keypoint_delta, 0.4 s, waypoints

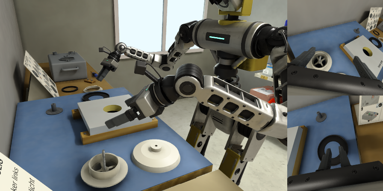R -240 359 1137, -54 71 -45, -56 9 82, 22. L -59 262 529, -77 54 32, 34 -8 94, 110. Base. Camera 457, 0 37 93, 100 -1 0

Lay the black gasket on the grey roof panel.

R461543495492522539502515545 L472555501475534452536517437 B500500500
